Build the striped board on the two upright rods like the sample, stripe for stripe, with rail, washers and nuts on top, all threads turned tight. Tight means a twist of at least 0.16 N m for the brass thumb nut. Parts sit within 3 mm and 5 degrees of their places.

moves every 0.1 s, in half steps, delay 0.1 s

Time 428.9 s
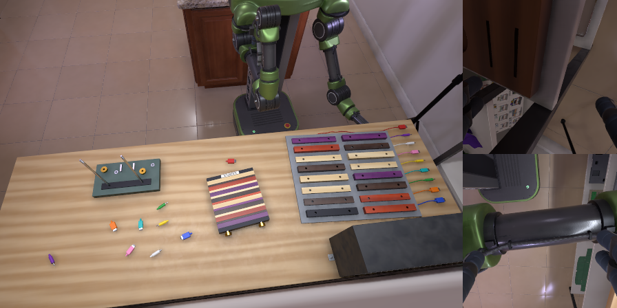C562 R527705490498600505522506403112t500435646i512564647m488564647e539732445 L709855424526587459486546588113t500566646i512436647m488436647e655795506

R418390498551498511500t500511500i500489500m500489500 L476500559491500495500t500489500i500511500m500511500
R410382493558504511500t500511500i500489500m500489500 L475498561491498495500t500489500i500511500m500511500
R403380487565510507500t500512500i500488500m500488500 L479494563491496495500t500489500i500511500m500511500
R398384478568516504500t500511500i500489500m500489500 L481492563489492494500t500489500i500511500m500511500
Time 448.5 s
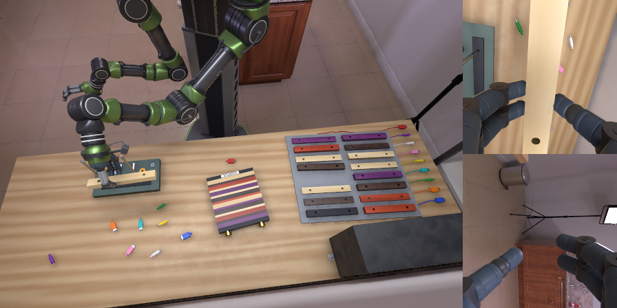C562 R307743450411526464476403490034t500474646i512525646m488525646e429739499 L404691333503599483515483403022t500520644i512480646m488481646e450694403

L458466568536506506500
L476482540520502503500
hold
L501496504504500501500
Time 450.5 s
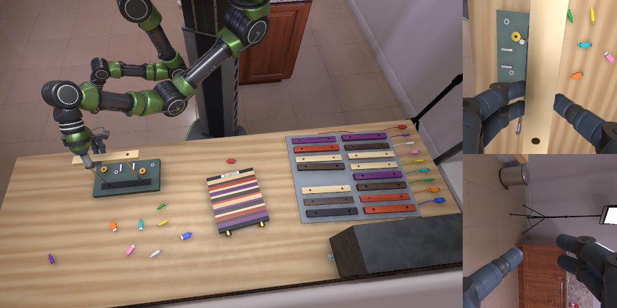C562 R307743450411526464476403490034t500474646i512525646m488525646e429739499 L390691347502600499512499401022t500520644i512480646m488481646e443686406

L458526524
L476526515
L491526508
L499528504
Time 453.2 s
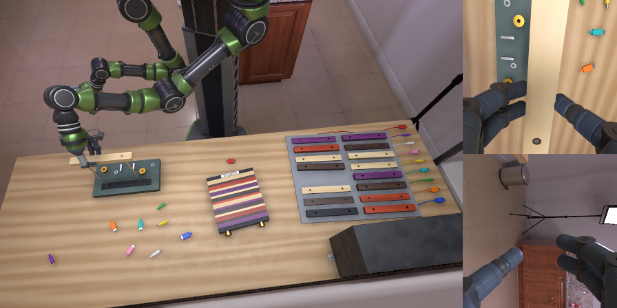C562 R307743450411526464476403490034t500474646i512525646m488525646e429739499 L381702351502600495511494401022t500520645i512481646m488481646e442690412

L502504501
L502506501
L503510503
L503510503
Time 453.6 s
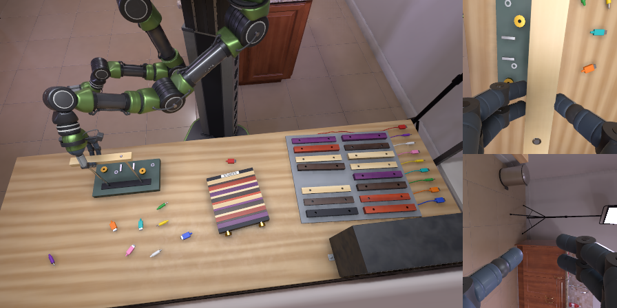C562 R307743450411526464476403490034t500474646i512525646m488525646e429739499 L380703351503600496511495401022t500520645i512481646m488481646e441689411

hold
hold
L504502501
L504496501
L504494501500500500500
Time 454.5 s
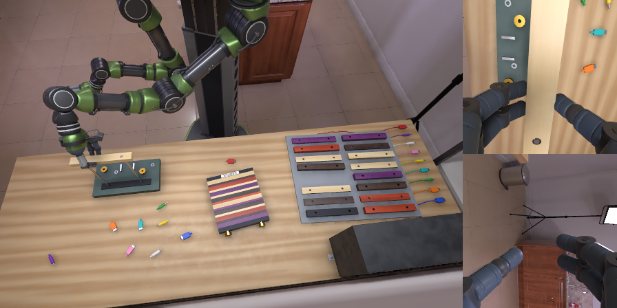C562 R307743450411526464476403490034t500474646i512525646m488525646e429739499 L380703351502600495511495401022t500521645i512481646m488481646e441690411

hold
hold
hold
L501500503
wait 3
L504496501502500501500
hold
L506498502
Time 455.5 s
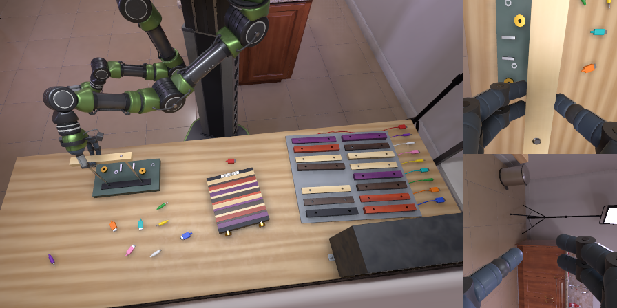C562 R307743450411526464476403490034t500474646i512525646m488525646e429739499 L380703351502600496511495401022t500520645i512481646m488481646e441690412

L503502503
L503506503
L503508503
L504506501
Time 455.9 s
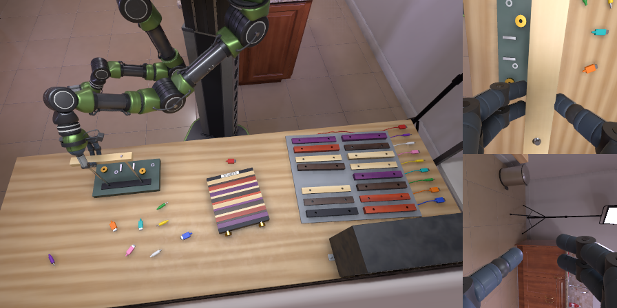C562 R307743449411526464476403490034t500474646i512525646m488525646e429739499 L380703351502600496511496401022t500521645i512481646m488481646e442690411

hold
hold
hold
L502512501504498501500
L502528501508498501500
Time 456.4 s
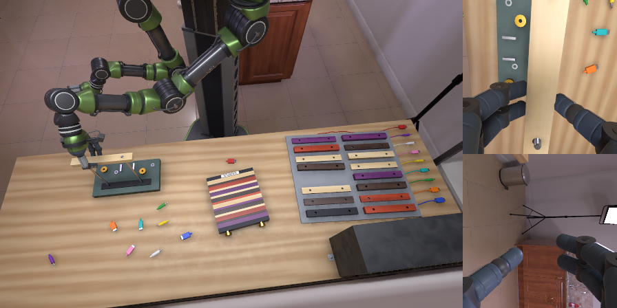C562 R307743450411526464476403490034t500474646i512525646m488525646e429739499 L380705351502600496511496401022t500520645i512481646m488481646e442690412

L504556499
L504580501
L504604501
L501616503
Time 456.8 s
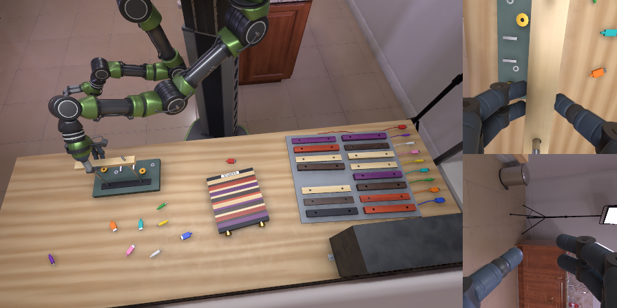C562 R307743449411526464476403490034t500474646i512525646m488525646e429739499 L380713351502600500512500401022t500520645i512481646m488481646e443693411

L501622503
L501624503
L504624501
L504620501
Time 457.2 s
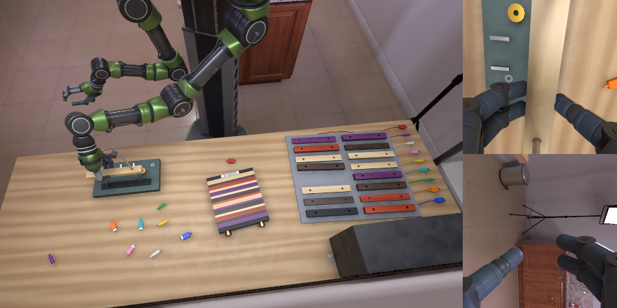C562 R307743450411526464476403490034t500474646i512525646m488525646e429739499 L380734351502600500512500401022t500520645i512481646m488481646e447700414

L504606501
L503586503
L501562503
L501542503
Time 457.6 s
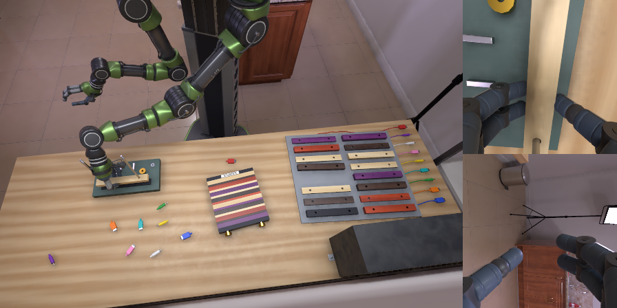C562 R307743449411526464476403490034t500474646i512525646m488525646e429739499 L380753351502600500512500401022t500520645i512481646m488481646e450704415

L504524501
hold
hold
hold
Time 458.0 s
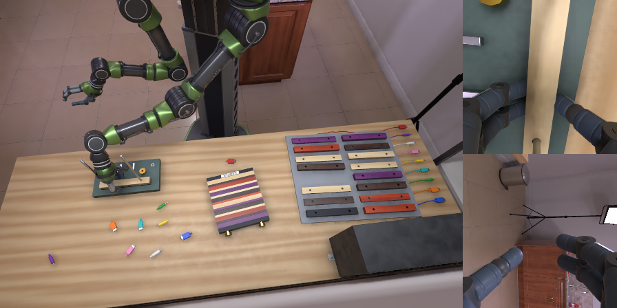C562 R307743450411526464476403490034t500474646i512525646m488525646e429739499 L380759351502600500512500401022t500520645i512481646m488481646e450705416

Lt500490497i500508498m500508498
Lt500500501i500501500m500501500
Lt500502500i500499500m500499500
Lt500503500i500497500m500497500
Lt500502499i500497500m500497500
hold
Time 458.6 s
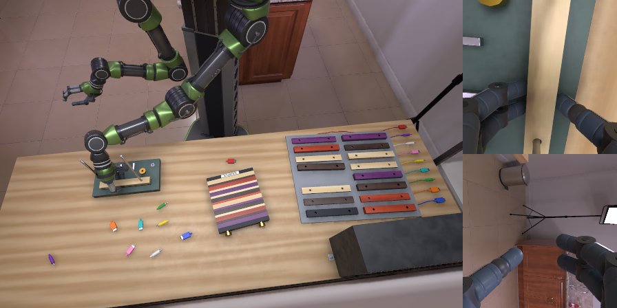C562 R307743450411526464476403490034t500474646i512525646m488525646e429739499 L381759351502600500512500401028t500524645i512479646m488479646e450705416

Li500498500m500498500
Lt500501500i500498500m500498500
L501480503m500498500
L502452501
L502410501499500502500t500501500i500499500
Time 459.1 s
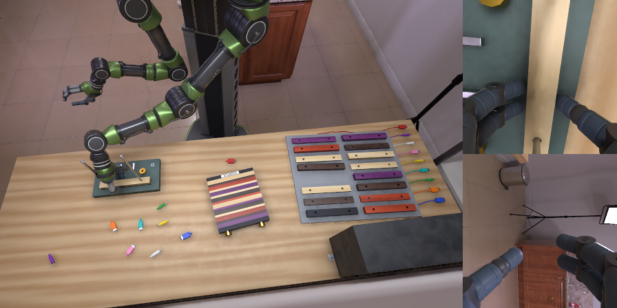C562 R307743450411526464476403490034t500474646i512525646m488525646e429739499 L380758351502600500512500401032t500525645i512476646m488476646e450705416

L502372501
L504344501
L504330501501500503500
L504324501
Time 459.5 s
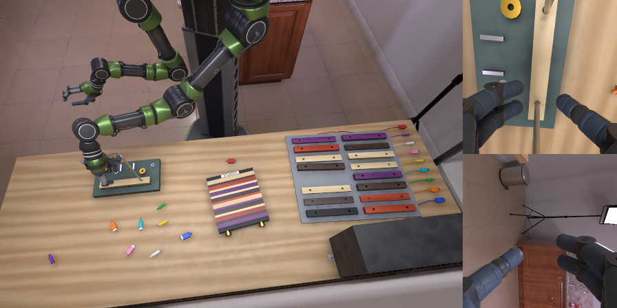C562 R307743450411526464476403490034t500474646i512525646m488525646e429739499 L380736351501600499512499401033t500526645i512475646m488476646e449703415

L504322501
L513338487490498499500
L532370462475498494500
L558416429456496487500
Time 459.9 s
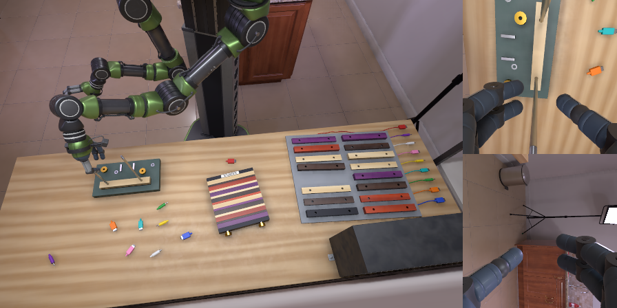C562 R307743450411526464476403490034t500474646i512525646m488525646e429739499 L382704349501600494513494401033t500526645i512475646m488475646e443691411

L584462400440496484500
L603490382430494481500
L615502376429494480500
L623498379430496483500
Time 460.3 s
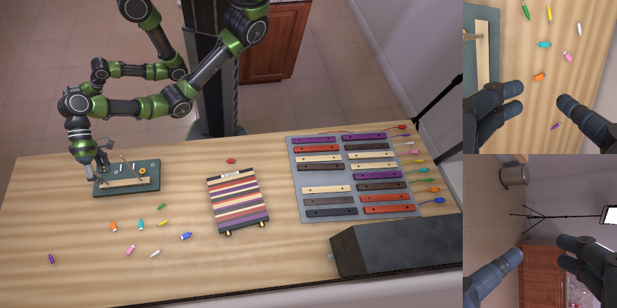C562 R307743450411526464476403490034t500474646i512525646m488525646e429739499 L395700332510593464513462408033t500526645i512475646m488475646e447697411

L627494384432496483500
L632490390435500487500
L637486394437502487500
L642486398441506489500
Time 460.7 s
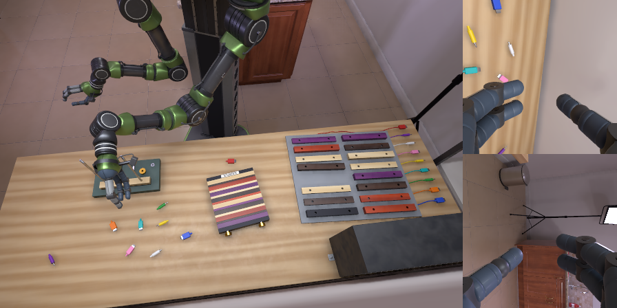C562 R307743450411526464476403490034t500474646i512525646m488525646e429739499 L417698311518570431510429430033t500526645i512475646m488475646e460711411

L645486401444510492500
L648490404449516496500
L653496410454522499500
L658504418459528503500
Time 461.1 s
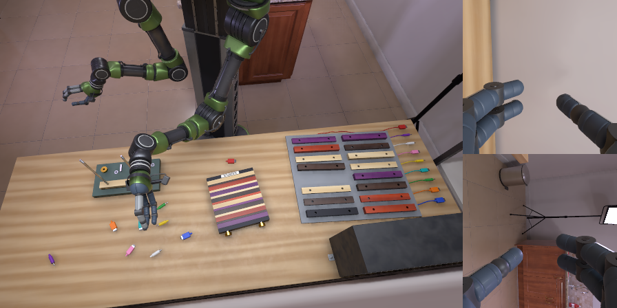C562 R307743449411526464476403490034t500474646i512525646m488525646e429739499 L442695293516544411502410456033t500526645i512475646m488475646e477723412

L664510426466532508500
L668518438477538513500
L672526452486542516500
L668530470494542517500
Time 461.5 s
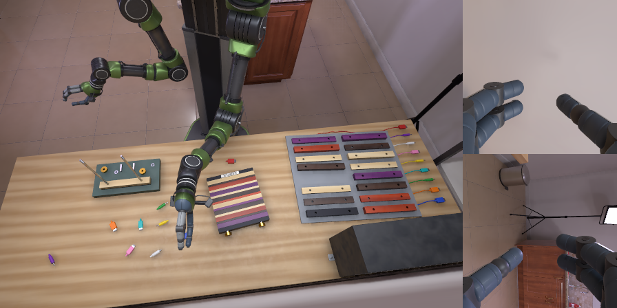C562 R308743449411526463476403490034t500474646i512525646m488525646e429739499 L469697280496527404500404473033t500526645i512475646m488475646e496730414

L659532490501540515500
L652532505509538516500
L654540520518536515500
L659546530525534513500
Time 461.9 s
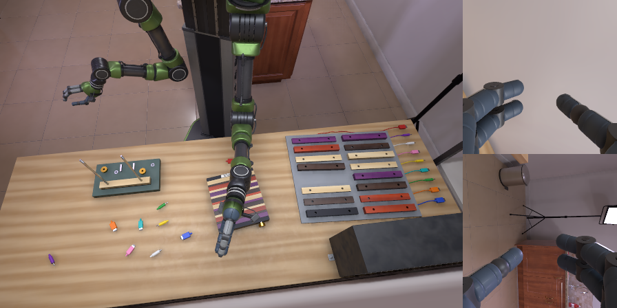C562 R308743449411526464476403490034t500474646i512525646m488525646e429739499 L497703277471526408503404472033t500526645i512475646m488475646e511732416

L661554543532530511500
L657556553538524506500
L652562562544518502500
L647566566547512497500
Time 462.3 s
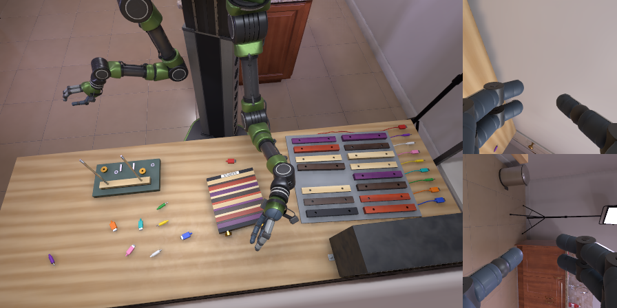C562 R308743449411526464476403490034t500474646i512525646m488525646e429739499 L524712285454540421502411454033t500526645i512475646m488475646e524732416

L641568570549506491500
L638572574553500488500
L634572579554494484500
L631572582557490481500
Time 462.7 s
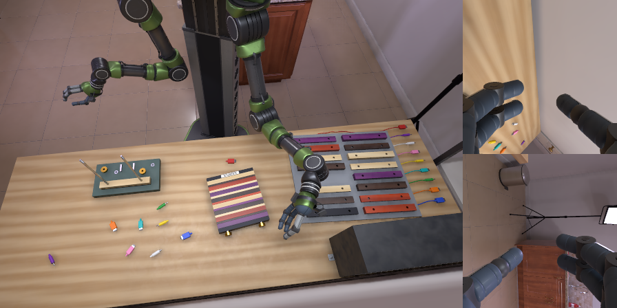C562 R308743449411526464476403490034t500474646i512525646m488525646e429739499 L548725297454563438497429430033t500526645i512475646m488475646e534730416

L627570587558486477500
L626566589559484474500
L624562594559480469500
L621560598559478467500
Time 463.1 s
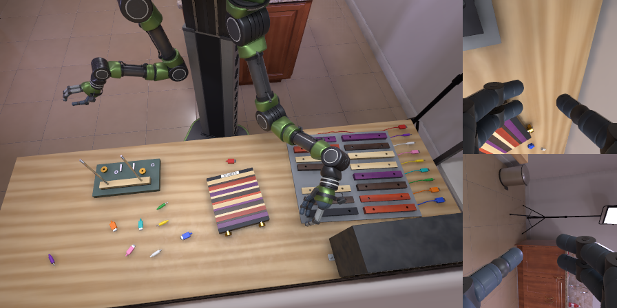C562 R308743449411526464476403490034t500474646i512525646m488525646e429739499 L571739312468586460496457410033t500526645i512475646m488475646e541728416

L616554600559478463500
L605550596555478461500
L580546577545484467500
L553542556532490475500
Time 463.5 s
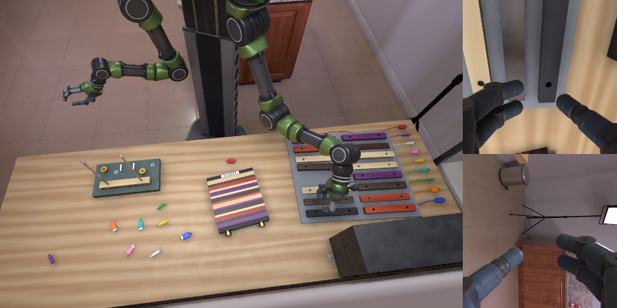C562 R308743449411526464476403490034t500474646i512525646m488525646e429739499 L592749330491599490504490401033t500526645i512475646m488475646e545726416

L528528530
hold
L503502505
L499498504501500498500
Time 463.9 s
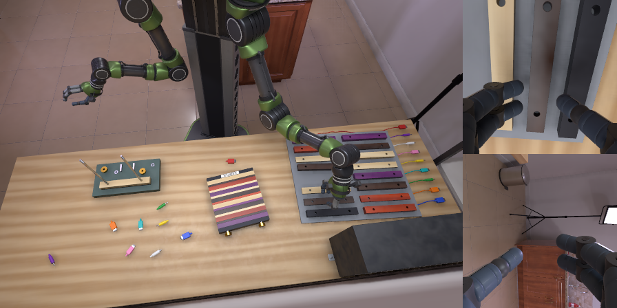C562 R308743449411526464476403490034t500474646i512525646m488525646e429739499 L597754335499600500506500400033t500526645i512475646m488475646e545726416

hold
hold
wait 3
L496496501
hold
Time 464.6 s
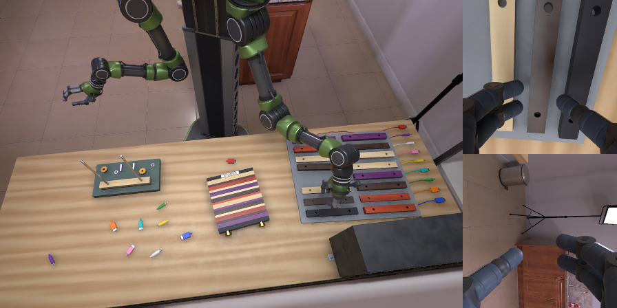C562 R308743449411526464476403490034t500474646i512525646m488525646e429739499 L597754335500600500506500400033t500526645i512475646m488475646e545727416

hold
L497498503
hold
hold
L497516501
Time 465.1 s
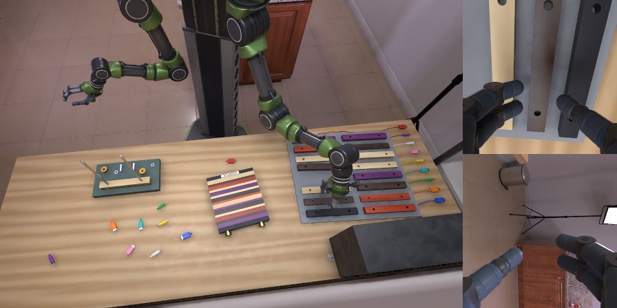C562 R308743449411526464476403490034t500474646i512525646m488525646e429739499 L596754335500600500506500400033t500526645i512475646m488475646e545727416

L498534499
L498542499
L500538500
L499532502
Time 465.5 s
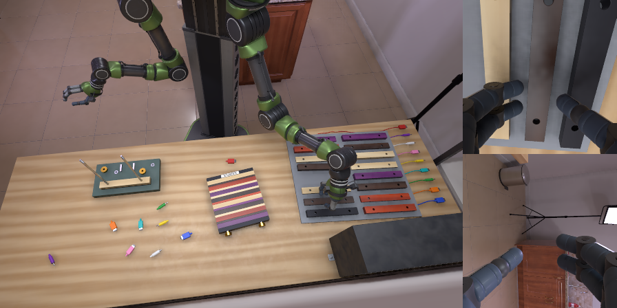C562 R308743449411526464476403490034t500474646i512525646m488525646e429739499 L596759335500600500506500400033t500526645i512475646m488475646e544727417

L499528504
L499520504
Lt500501501
hold
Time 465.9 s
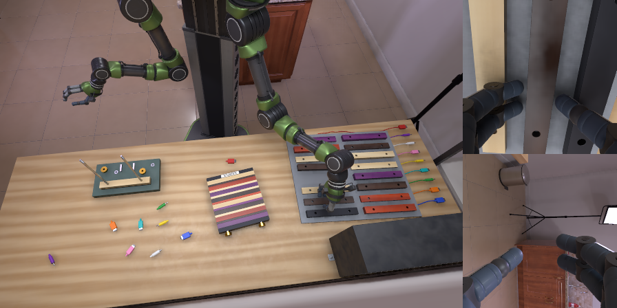C562 R308743449411526464476403490034t500474646i512525646m488525646e429739499 L596764335500600500506500400032t500524644i512475646m488475646e543728418

Lt500502501
Lt500502501
Lt500503501i500500501m500499501
Lt500496501i500504501m500504501
Lt500496500i500504500m500504500
Lt500495500i500505500m500505500
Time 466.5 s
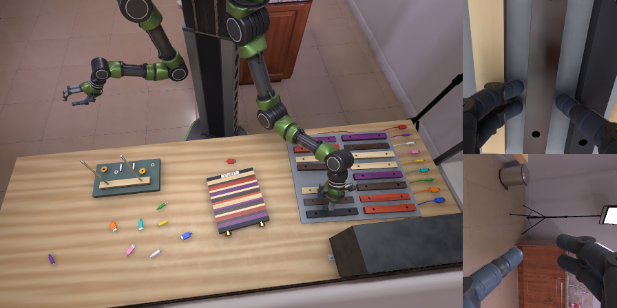C562 R308743449411526464476403490034t500474646i512525646m488525646e429739499 L596764335500600500506500400031t500524646i512476647m488476647e543728418

Lt500494500i500506500m500506500
hold
Lt500494498i500504499m500504499
Lt500482492i500513495m500513495
Lt500471485i500522490m500522490
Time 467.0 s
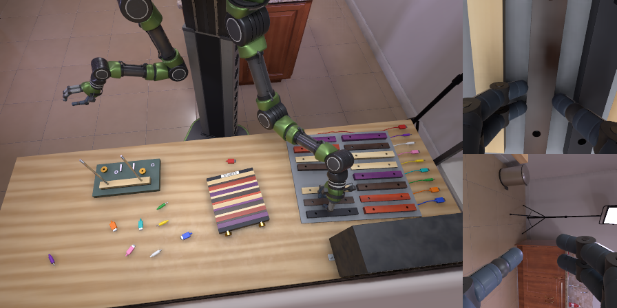C562 R308743449411526464476403490034t500474646i512525646m488525646e429739499 L596764335500600500506500400025t500521646i512480647m488480647e543728418

L499488502t500469483i500525489m500525489
L499462502i500526489m500526489
L485438495494500506500t500475487i500523490m500523490
L463412477482504517500t500474485i500521491m500521491
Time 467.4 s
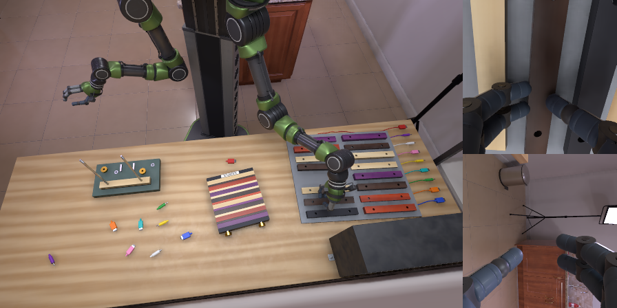C562 R308743449411526464476403490034t500474646i512525646m488525646e429739499 L596761335500600500506500400014t500515643i512484645m488484645e544728418

L434404463470510528500t500473485i500520492m500520492
L409406451459516533500
L393414443456520536500
L384420442454524535500
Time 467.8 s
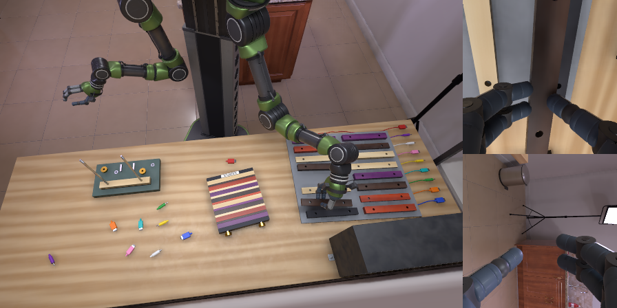C562 R308743449411526464476403490034t500474646i512525646m488525646e429739499 L584745327484597482502482402014t500516644i512485645m488485645e543728417

L380424443456526532500
L377428446457526528500
L374430449458526526500
L371432450458524524500
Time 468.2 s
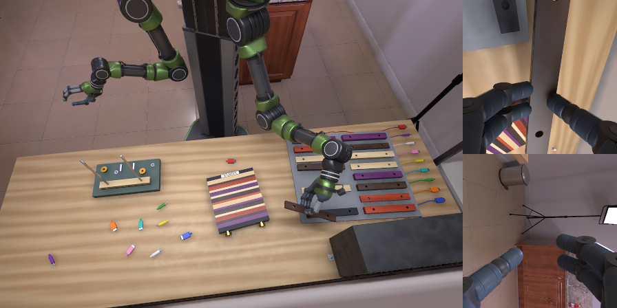C562 R308743449411526464476403490034t500474646i512525646m488525646e429739499 L566734318466587465494460409014t500516644i512485645m488485645e541728417

L370434452457524521500
L368436454458522518500
L368440454459518516500t500472484i500518493m500518493
L365440455460516514500
